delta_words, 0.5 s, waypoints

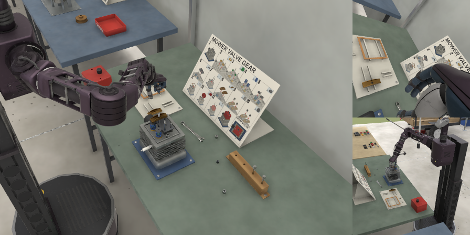R -75 856 1000, 3 100 -1, 46 0 89, 30, tips 12 18 105, 20 60 106, 5 61 105, -8 34 55, -18 32 50. Base. Camera 1080, 1 70 71, 100 -1 0

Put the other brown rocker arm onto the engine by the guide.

R left 9 down 31 away 48 tipaway 1 cw 36t500500500i500500500m500500500l500501499 B500500500
